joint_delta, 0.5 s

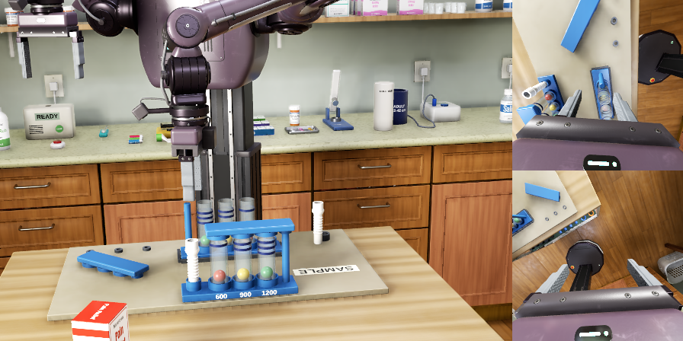R joints -21 140 43 123 -69 42 160, 394 -207 336, 0 0 -100, 0 -100 0, 110. L joints 105 27 -116 87 -71 14 69, 532 142 146, 0 0 -100, -99 -17 0, 59. Torso joints 791. Base. Camera 1679 588 498, -93 -26 -25, -27 96 -2

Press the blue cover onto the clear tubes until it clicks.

R500499500502500499501500 L457264465230525591313500 T501 B500500500
